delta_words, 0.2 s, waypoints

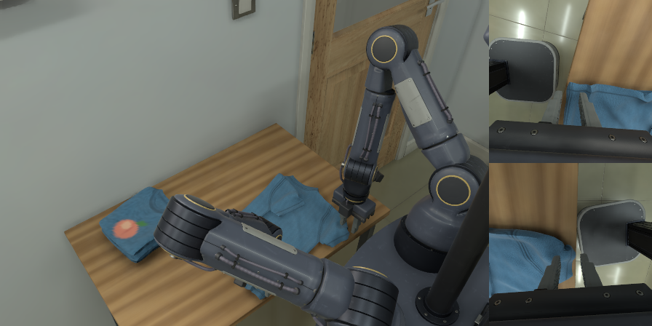R 277 1047 830, 1 100 0, 67 0 -74, 31. L 23 1058 636, 1 100 0, -73 1 68, 26. Base. Camera 1105, -2 69 72, 100 2 0

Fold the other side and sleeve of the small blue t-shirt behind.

R down 20 near 2 ccw 3 L down 13 tipaway 0 B500500500
